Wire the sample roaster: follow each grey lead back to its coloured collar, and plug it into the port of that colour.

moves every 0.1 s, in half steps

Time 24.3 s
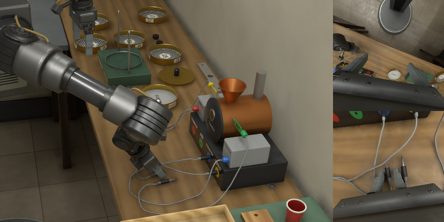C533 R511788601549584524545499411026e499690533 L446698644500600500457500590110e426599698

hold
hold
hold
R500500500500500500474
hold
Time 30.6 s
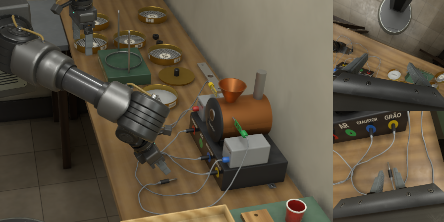C533 R515776591551584520537500407026e497681523 L445698644500600500457500590110e427599698

R500500500
hold
hold
R500524500
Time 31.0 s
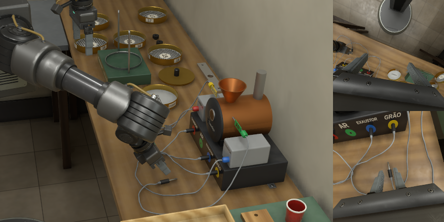C533 R515776591551584520537500407026e497681523 L445698644500600500457500590110e427599698

R500548500
R498558501e498532511
R498552501500498500500
R500534500
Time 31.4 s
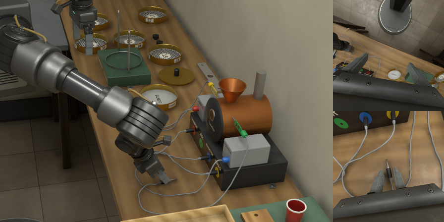C533 R515785591551584520537500407026e496687525 L445698644500600500457500590110e427599698

R500514500
hold
hold
hold
R500500500500500500474
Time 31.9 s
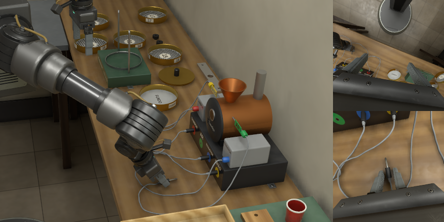C533 R515788591550584520538500407026e496689525 L445698644500600500457500590110e427599698

hold
hold
hold
hold
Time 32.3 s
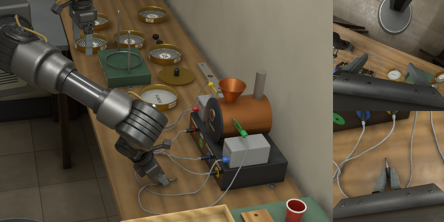C533 R515788591550584520538500407012e496689525 L445698644500600500457500590110e427599698

hold
R500494500
R500476500
R501454504
R507436520500502500500
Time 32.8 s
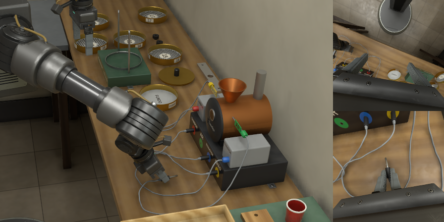C533 R515785591551584520538500407012e496686524 L446698644500600500457500590110e427599698

R517432540500504500500
R532454571498506501500e545470588
R543482595498508501500e547486622
R548498606498510501500e538498633
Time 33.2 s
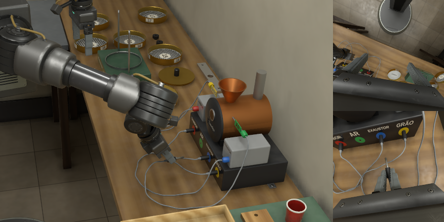C533 R521774604551584519534500406012e504680539 L445698644500600500457500590110e426599698

R548502606500510500500e524504627
R542506601500510500500
R536512593502508499500
R525524564
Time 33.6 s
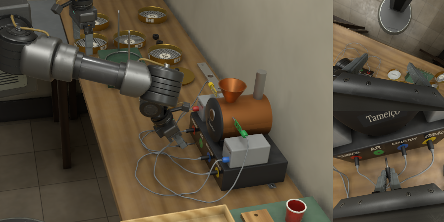C533 R530776626552584515528500404012e507682563 L445698644500600500457500590110e426599698

R516532535
R509522513
R505508504500500500500
hold
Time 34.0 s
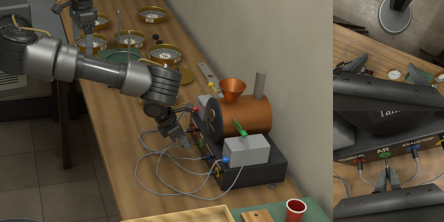C533 R533780630552584515527500404012e507686568 L446698644500600500457500590110e426599698

hold
hold
hold
hold
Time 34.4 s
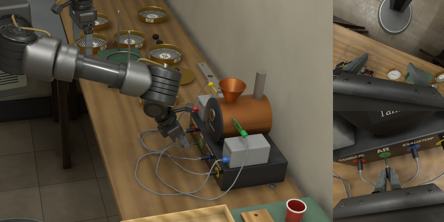C533 R533780630552584515527500404012e507686568 L445698644500600500457500590110e426599698

R508500501
R516500505
R523500508
R526498508
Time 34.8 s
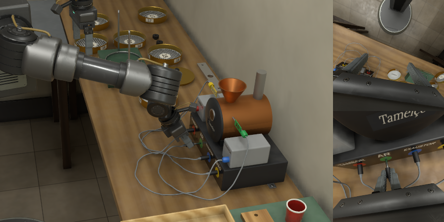C533 R536780631552584515527500404012e507686568 L445698644500600500457500590110e426599698

R529498509
R530498510
R536498511500500497500
R537498510
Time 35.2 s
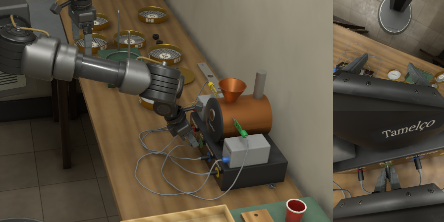C533 R541780633551585514528500404012e507685570 L445698644500600500457500590110e426599698

R533498511
R522498506
hold
hold
R510498503
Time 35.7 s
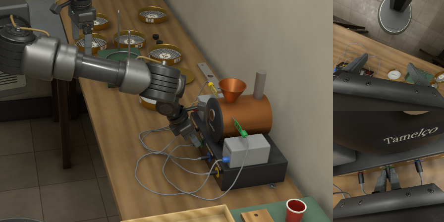C533 R542780633551585514527500404012e507685571 L445698644500600500457500590110e426599698

R503498500
R500500500
R497500500
hold
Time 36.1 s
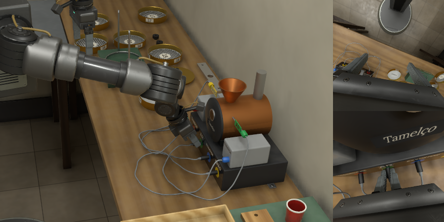C533 R542780633552584515527500404012e507686570 L446698644500600500457500590110e427599698

hold
hold
R498500501500500500514
hold
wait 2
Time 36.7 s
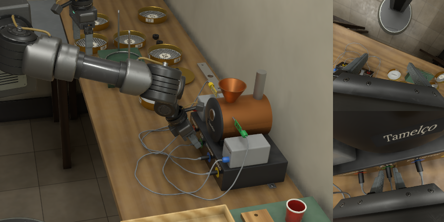C533 R542780633553584515527500404026e507686570 L445698644500600500457500590110e426599698

hold
hold
R496488498
R486468495e505476494
R471446491500500500510e508464487
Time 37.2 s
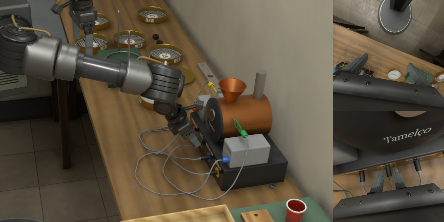C533 R541777633553584515527500404026e507684569 L446698644500600500457500590110e426599698

R453428487e508456484
R441418484500500500523e508450487
R434414481e506446495
R439422481498502501510e506448505
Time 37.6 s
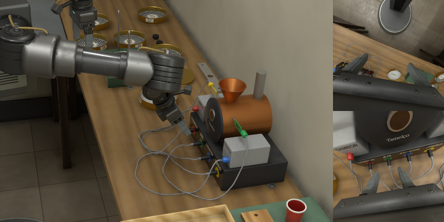C533 R531763630553584516528500404051e509673566 L445698644500600500457500590110e427599698

R449434485e504440519
R466456490e501442524
R484480495e502466516
hold
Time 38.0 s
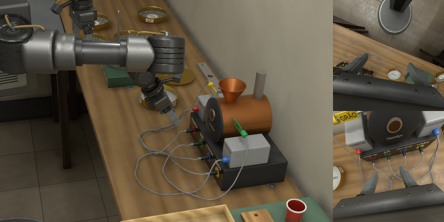C533 R521751627553584515527500404060e509663569 L445698644500600500457500590110e427599698

R500500500500500500500
hold
hold
hold
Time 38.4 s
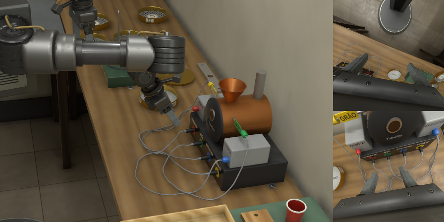C533 R521751627553584515527500404060e509663570 L445698644500600500457500590110e426599698

hold
hold
hold
hold
